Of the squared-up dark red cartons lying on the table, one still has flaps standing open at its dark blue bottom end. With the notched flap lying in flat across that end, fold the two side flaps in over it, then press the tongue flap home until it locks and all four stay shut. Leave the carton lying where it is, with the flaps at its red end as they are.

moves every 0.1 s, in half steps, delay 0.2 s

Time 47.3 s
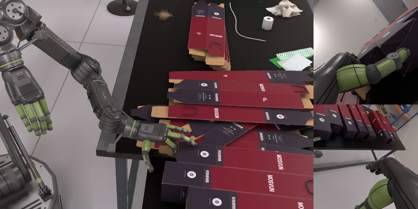C540 R427678443499600500564500423096t515488623i521606624m504606625r487607622l472604602e345636424 L519739467560579490423561518052t611470568i519441622m504366617r491467597l465382592e442717548

Li502507499
Li502502501
Li501493503
Li500490503
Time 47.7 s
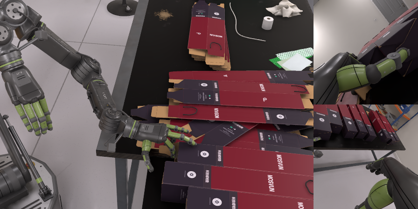C540 R427678443499600500564500423096t515488623i521606624m504606625r487607622l472604602e345636424 L519739467560579490423561518048t611470568i521449622m504366617r491467597l465382592e442717548

Li498487503
Li497488502m501514507
Li496487502
Lm501513507
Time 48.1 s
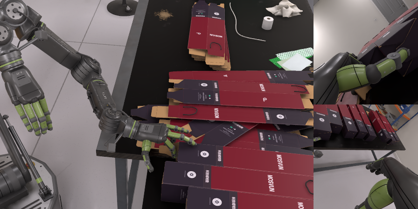C540 R427678443499600500564500423096t515488623i521606624m504606625r487607622l472604602e345636424 L519739467560579490423561518051t611470568i521442625m504366617r491467597l465382592e442717548

Li501495501
Li504501500
hold
L498506499499498504500i502501500
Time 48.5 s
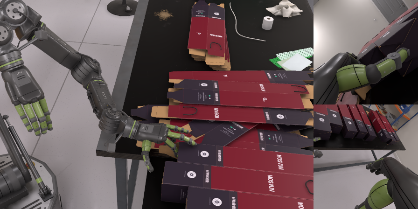C540 R427678443499600500564500423096t515488623i521606624m504606625r487607622l472604602e345636424 L519739467560579490423561518055t611470568i518434626m504365617r491467597l465382592e442717548

L496504493496490507500m500514507
L495504487492484510500i501499500
L494502485491482513500
L495502487491484513500i502499500m499514507
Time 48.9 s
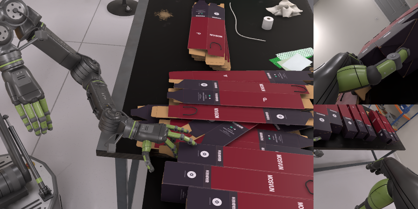C540 R427678443499600500564500423096t515488623i521606624m504606625r487607622l472604602e345636424 L519739466560580490422561515054t611470568i522437626m505366617r491467597l465382592e441717546

L495502487491484513500i502499501
L495502489493486512500
L497500488493486512500m498513507
L495500489491486515500i501499500
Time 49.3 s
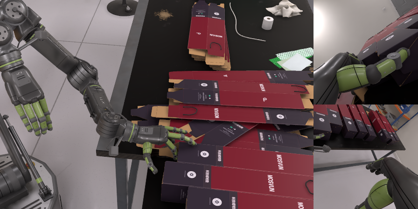C540 R427678443499600500564500423096t515488623i521606624m504606625r487607622l472604602e345636424 L518738463556582491418557501053t611470568i523438626m504366617r491467597l465382592e440717538

L495498487487486516500i502499500
L495500489487490514500
L497502495492494510500
Li501499500m498514507
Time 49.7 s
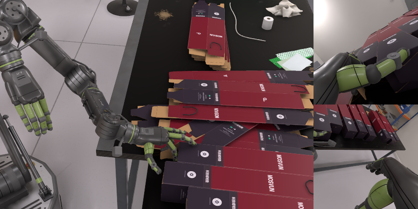C540 R427678443499600500564500423096t515488623i521606624m504606625r487607622l472604602e345636424 L518737461552585491414551489053t611470568i524440626m504365617r491467597l465382592e439715531

Li501499501m498515508
Li502499501m497515508
Li502500500m497516507r499492509
Lm497516508r499491510
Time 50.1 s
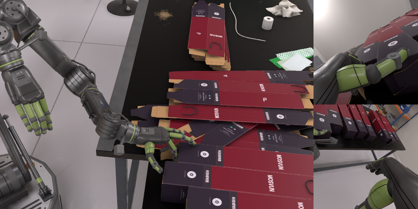C540 R427678443499600500564500423096t515488623i521606624m504606625r487607622l472604602e345636424 L518736460550586490414548485052t611470568i525440626m504365617r491467597l465382592e439715530

Li501500500r499490509
Lm498514507r500489508
Li502500500r499492507
Lm499514507r500500503
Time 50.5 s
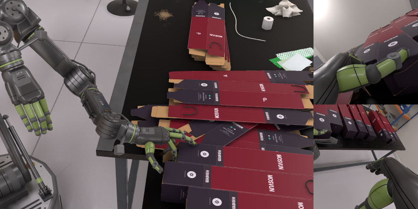C540 R427678443499600500564500423096t515488623i521606624m504606625r487607622l472604602e345636424 L518736460550586490414548485051t611470568i527441625m503366617r489459606l465382592e439715530

Lm500514507r500507500
Lm500513507r500507500
Li501500500m501513507r500503501
Li502500500r500499501
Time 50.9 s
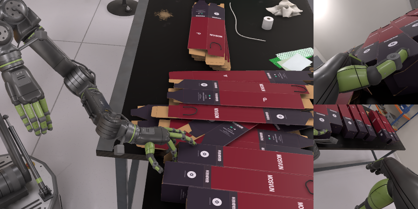C540 R427678443499600500564500423096t515488623i521606624m504606625r487607622l472604602e345636424 L518736460550586490414548485051t611470568i528442625m503366617r489455612l465382592e439715530

hold
Lm500513507r500498500
Li501500500
L493500498m499513507
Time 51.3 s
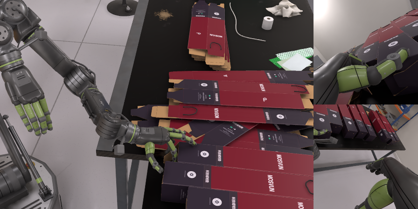C540 R427678443499600500564500423096t515488623i521606624m504606625r487607622l472604602e345636424 L518736460550586490414548485051t611470568i530443625m505366617r489457613l465382592e439715530

L489480497501500504500m498513507
L484460494500500502500e510490498
L482448494500500500500m499507503
L485444498502504500500m500495497r500500501
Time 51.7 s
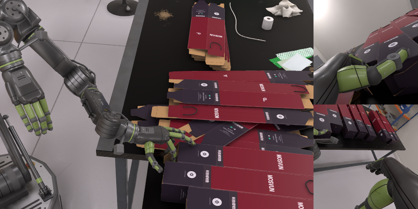C540 R427678443499600500564500423096t515488623i521606624m504606625r487607622l472604602e345636424 L517734459549586490414548485048t611470568i531443625m504371620r489456613l465382592e439715529

L488452503508514498500m501490495r500499501
L493464506514524498500m501491495r500499501
L496470507516526498500m501495497r500499501
L495474505512522499500r500499501
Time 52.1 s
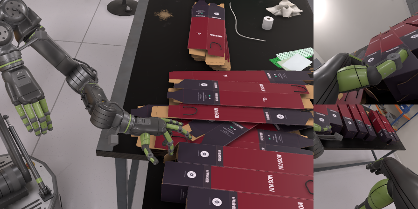C540 R427678443499600500564500423096t515488623i521606624m504606625r487607622l472604602e345636424 L514724459550586490413549490048t611470568i531443625m503372620r489456613l465382592e441713531

L495484503506512499500
hold
hold
L498498499500500500500t497506507i500495500m500504502r499493505l501502502
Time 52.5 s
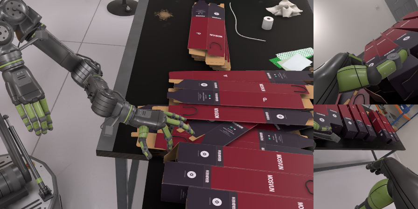C540 R427678443499600500564500423096t515488623i521606624m504606625r487607622l472604602e345636424 L514719460549587490414550508050t611470568i531443625m504367618r489455614l465382592e444711536

Lt492510516i499492500m500516507r500488505l502503503
L498496500t491509515i501485502m500516507r501487505
Lt491507513i501484502m500516506r501485505
Lt492505511i499483502m500515504r500485504
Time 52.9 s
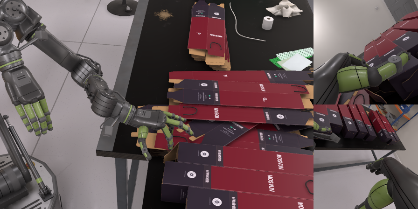C540 R427678443499600500564500423096t515488623i521606624m504606625r487607622l472604602e345636424 L514719460549587490414550508055t608475575i531439625m504373620r488448618l466384593e444711536

Lt492505509i498484500m500512502r499485503
Lt493504508i496486499m500509501r499484502
Lt493503506i495487498m500506499r499484501
Lt494502505i494491498m500505499r499484500
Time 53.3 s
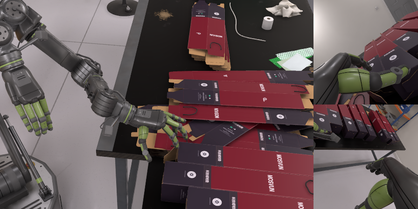C540 R427678443499600500564500423096t515488623i521606624m504606625r487607622l472604602e345636424 L514719460549587490414550508063t597484592i530418627m504394627r489429624l467385594e444711536

Lt495501505i494495499m500505499r499484499
Lt497501503m500504499r499484498
Lt497501502r499484497
Lt494501503r499484496
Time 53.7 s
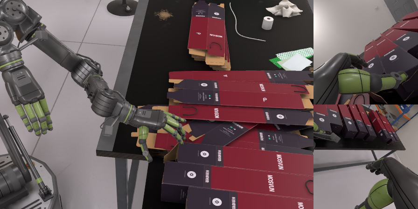C540 R427678443499600500564500423096t515488623i521606624m504606625r487607622l472604602e345636424 L514719460549587490414550508069t589487599i523405625m504401626r487409625l467385594e444711536

L499498502500504500500t483505511r499484495
L501498504500508502500t480505513r499485494
L503496505502510501500t481504511r499485492
L503496505502510501500t482502508
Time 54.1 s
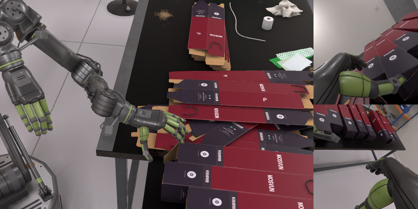C540 R427678443499600500564500423096t515488623i521606624m504606625r487607622l472604602e345636424 L514719460549587490414550509070t581489605i521404625m504404625r486388620l467385595e444711537

L503498503502510501500t482501507
L503498503502508501500t481501506
L503498503502508501500t481500505
L501498504500510502500t481500503
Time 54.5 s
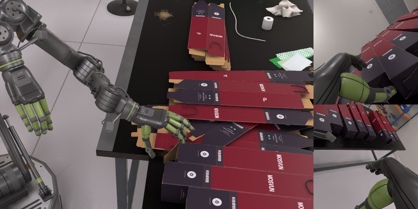C540 R427678443499600500564500423096t515488623i521606624m504606625r487607622l472604602e345636424 L515720461547588488414548516075t555493619i521404625m504404625r485373612l467385595e445711540

L501498504500510502500t481499502
L503498505502508501500t481499501
L503498505502508501500t484499500
L503496503502510500500
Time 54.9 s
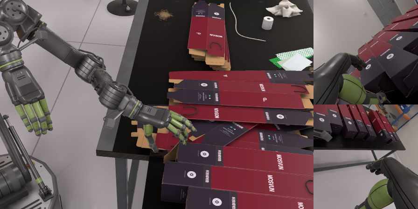C540 R427678443499600500564500423096t515488623i521606624m504606625r487607622l472604602e345636424 L516720461544588486415547523074t531493624i521404625m504404625r485373612l467385595e446710543

L503496503502510500500
L503498505500508502500
L503498503500508502500
L501498504502510501500e508488515
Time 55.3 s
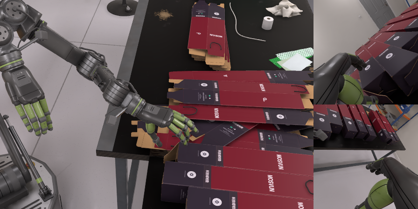C540 R427678443499600500564500423096t515488623i521606624m504606625r487607622l472604602e345636424 L517720462543589484416546530073t515492624i521404625m504404625r485373612l467385595e448709545

L503496503502510501500
L503496503502508501500
hold
L499496502500502500500
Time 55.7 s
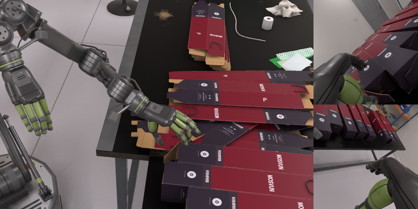C540 R427678443499600500564500423096t515488623i521606624m504606625r487607622l472604602e345636424 L518720463540590483418544536073t515492624i521404625m504404625r485373612l467385595e449707548

hold
hold
L500522498
L505544497500498498500
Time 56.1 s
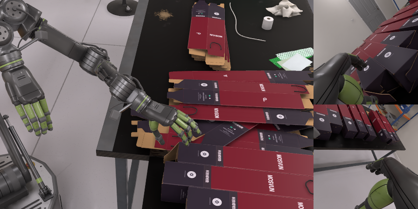C540 R427678443499600500564500423096t515488623i521606624m504606625r487607622l472604602e345636424 L519720463539590482418543538073t515492624i521404625m504404625r485373612l467385595e449706549

L506542499499498496500
L504526499497498495500
L502520500496498493500
L501520498496498493500
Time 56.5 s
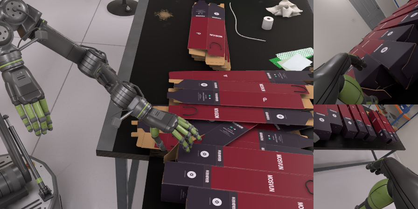C540 R427678443499600500564500423096t515488623i521606624m504606625r487607622l472604602e345636424 L520727463541590482419544537073t515492624i521404625m504404625r485373612l467385595e448709548

L500526500495496489500
L500530500494494485500m499503501
L502526500498496490500i499501500m499505501
Li499503501m499508502
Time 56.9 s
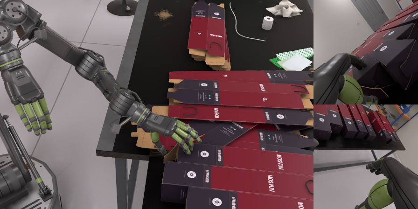C540 R427677443500600500564500423096t515488623i521606624m504606625r487607622l472604602e345636424 L521731462548585479422552534075t515492624i521403625m504402625r485373612l467385595e445713549

L502518501i500505501m499511502
Li500506502m500511502
Lt500480500i501503501m500505501
Lt498483502m501505500
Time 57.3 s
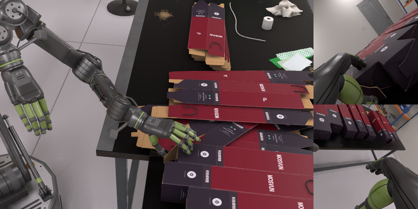C540 R427678443500600500564500423096t515488623i521606624m504606625r487607622l472604602e345636424 L521731462554581478425558532075t515492624i520403625m503402625r485373612l467385595e443715548

Lt498484502i501502500m501506500
Lt497487501i501502500m501509500
Lt498485500i501501500m501511500
Lt500480497i500502499m500513500
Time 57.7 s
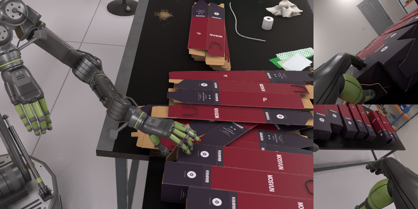C540 R427678443500600500564500423096t515488623i521606624m504606625r487607622l472604602e345636424 L521731462554581478425558531060t513477626i521403626m504402625r485373612l467385595e443715548

Lt505473493i500503500m500514501
Lt508476492i499505500
Lt507487496i499506501m499513501
hold
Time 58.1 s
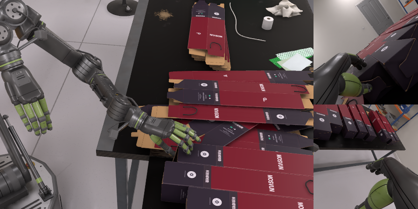C540 R427678443500600500564500423096t515488623i521606624m504606625r487607622l472604602e345636424 L521732462554581478425558531044t512461625i522403624m504402625r485373612l467385595e443715548

hold
L502524500500494498500
L503530495497488488500
L503532495494484485500
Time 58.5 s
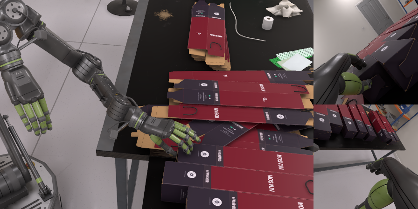C540 R427678443500600500564500423096t515488623i521606624m504606625r487607622l472604602e345636424 L521732462554581478425558532037t517454624i521403625m504401625r485373612l467385595e443715548

L503534495494484485500t496514501i500501501m500504500
L503534495497486486500t495514501i501505502m500506500
L505532495499488488500t493513501m501509500
L503528497498488490500t499502500i501509503m501514501
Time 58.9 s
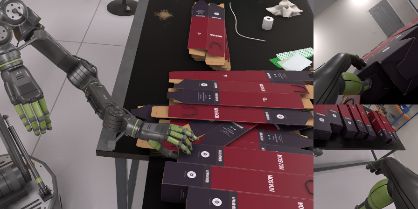C540 R427677443500600500564500423096t515488623i521606624m504606625r487607622l472604602e345636424 L522733461567572479432570521039t517455623i521402624m504401625r485373612l467385595e438720544

L503528497498488490500t502496500i501512503
L505530497499488488500t503495500i500516502m500515500
L506530499498490486500t503494500i499513502
L508532498498490484500t505489498i498511501m499516499
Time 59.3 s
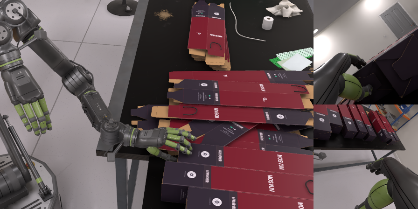C540 R427677443500600500564500423096t515488623i521606624m504606625r487607622l472604602e345636424 L522735460577561483440579513051t513465624i522400625m505400625r485373612l467385595e434722538

L512532499498492484500t509485496m499515500
L510528499500496492500t511483494i498511501m498515500
Lt513484494i498513502
L505520503500498502500t513487494i498516502m499516500
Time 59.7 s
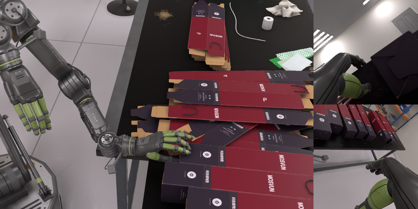C540 R426677443500600500564500423096t515488623i521606624m504606625r487607622l472604602e345636424 L523737459586549487452587508046t513460624i521400625m504400624r485373612l467385595e433722532

hold
L505518503
L505518503500500506500
L501512504500498516500
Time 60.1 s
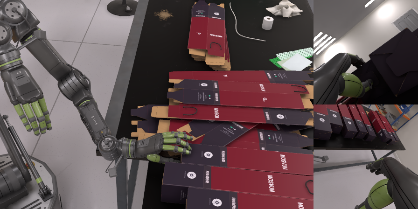C540 R427677443500600500564500423096t515488623i521606624m504606625r487607622l472604602e345636424 L523737459587547488453588508042t520455622i520398624m503398624r485373612l467385595e433721531

L495506505503498528500
L491504504505498534500t482515505i502510502
L487504505505500534500t481518506i503513502e501502510
L485502506505500528500t490513504i503516502
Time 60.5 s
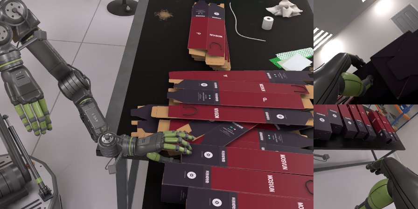C540 R427678443500600500564500423096t515488623i521606624m504606625r487607622l472604602e345636424 L523736459583555488446584508033t526448619i520400624m503400624r485373612l467385595e433722532

L484502504504500522500t502501500i503516502m499515500
L484502502503500520500i501516502
L482500503503500518500t503498500i499515502m499514500
L474488503504500516500i497515501
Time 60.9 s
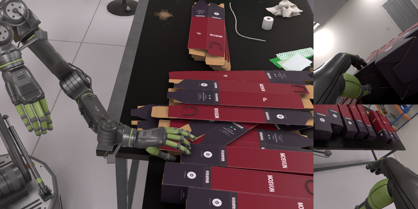C540 R427678443499600500564500423096t515488623i521606624m504606625r487607622l472604602e345636424 L521733459572568490432573510046t512463625i523402625m503402624r485373612l467385595e433722534

L464476503503500512500t501499500i495513501m500512499
L462464504502500508500i494507500
L464456505501500506500i496495500
L476470504i501489499m500501500
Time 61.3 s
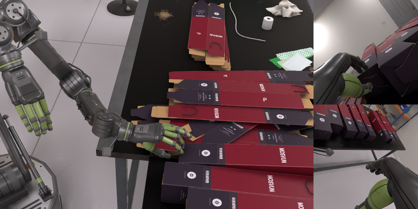C540 R427678443499600500564500423096t515488623i521606624m504606625r487607622l472604602e345636424 L516730460566575491426566511032t515461625i521414626m502414624r485373612l467385595e433723535

Li503490499
L498496500i503494499
hold
Li501499500
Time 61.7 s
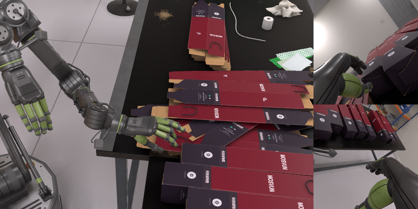C540 R427678443499600500564500423096t515488623i521606624m504606625r487607622l472604602e345636424 L511725460564577492424564511034t515461624i519407626m502417624r485373612l467385595e432723535

hold
hold
L498496500
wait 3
L479484507t500531500i500510500m502497502r502536510l504524514
L460470514500500502500t500543500i500498500m502485502r502524509l504515510
